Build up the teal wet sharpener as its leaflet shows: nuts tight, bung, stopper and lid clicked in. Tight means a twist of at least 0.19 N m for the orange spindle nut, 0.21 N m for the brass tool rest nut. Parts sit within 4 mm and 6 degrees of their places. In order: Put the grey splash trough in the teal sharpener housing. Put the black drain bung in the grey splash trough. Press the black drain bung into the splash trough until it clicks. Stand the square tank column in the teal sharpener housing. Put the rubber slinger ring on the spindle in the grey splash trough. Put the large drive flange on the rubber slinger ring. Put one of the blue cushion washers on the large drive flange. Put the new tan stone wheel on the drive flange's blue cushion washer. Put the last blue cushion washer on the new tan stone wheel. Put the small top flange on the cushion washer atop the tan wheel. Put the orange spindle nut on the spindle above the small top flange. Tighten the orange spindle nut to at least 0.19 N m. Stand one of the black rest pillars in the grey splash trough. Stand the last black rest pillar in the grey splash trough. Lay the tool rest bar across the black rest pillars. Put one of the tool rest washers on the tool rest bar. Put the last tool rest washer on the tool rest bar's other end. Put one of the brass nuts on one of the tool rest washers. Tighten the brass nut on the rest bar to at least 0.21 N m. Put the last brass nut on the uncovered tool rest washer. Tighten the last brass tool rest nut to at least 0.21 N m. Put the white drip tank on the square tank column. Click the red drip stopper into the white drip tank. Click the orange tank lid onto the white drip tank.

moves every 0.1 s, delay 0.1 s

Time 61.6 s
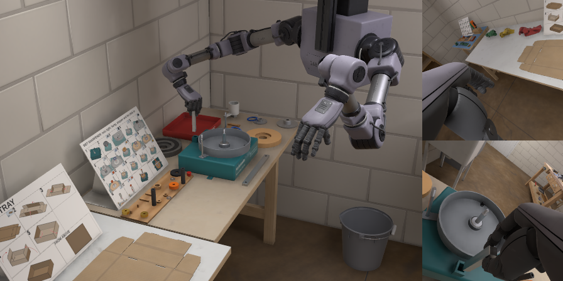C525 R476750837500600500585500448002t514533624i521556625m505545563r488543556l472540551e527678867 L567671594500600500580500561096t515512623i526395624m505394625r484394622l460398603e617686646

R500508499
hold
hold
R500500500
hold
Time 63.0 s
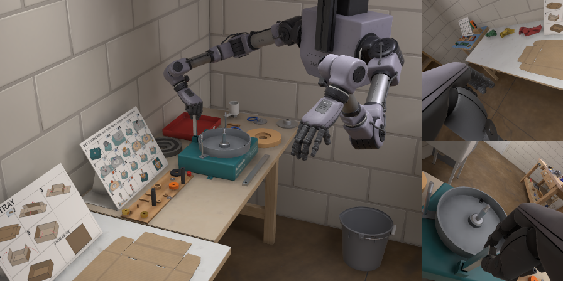C525 R477752837501600500580499440002t515533624i521556625m505545563r488543556l472540551e527679868 L567671594500600500580500561096t515512623i526395624m505394625r484394622l460398603e617685646

R501507499500501500500
R500508500
R500508500
R500510500
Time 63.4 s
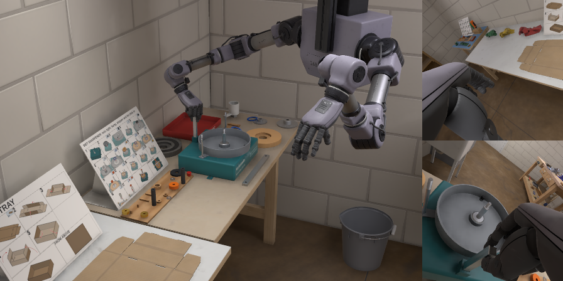C525 R477755837501600499580499439002t515533624i521556625m505545563r488543556l472540551e528682866 L567671594500600500580500561096t515512623i526395624m505394625r484394622l460398603e617686646

R500511500
R500511500
R500508500
R500504500
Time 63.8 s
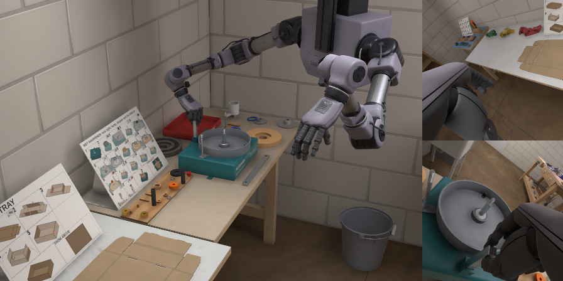C525 R477760837501600499580499439002t515533624i521556625m505545563r488543556l472540551e529687864 L567671594500600500580500561096t515512623i526395624m505394625r484394622l460398603e617686646

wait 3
Rt503513496i499487495
Rt501507498i499494498
Rt500499500i500501500
hold
